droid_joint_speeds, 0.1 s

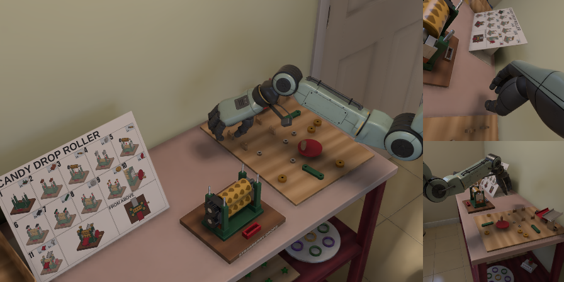R joints -15 24 84 13 -64 -47, 728 221 137, 33 -14 -93, 57 82 8, 31, tips 20 31 148, 27 81 150, 5 81 150, -16 82 145. Torso joints 780. Base. Camera -197 1321 1358, 51 -56 -66, -74 -67 0

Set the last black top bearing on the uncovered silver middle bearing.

[0.21, 0.08, -0.37, -0.24, 0.46, 0.15, 0.73, 0.000, 0.000, 0.000, 0.000, 0.000, 0.000, 0.000, 0.000, 0.000, 0.000, 0.000, 0.000, 0.000, 0.000, 0.000, 0.00]
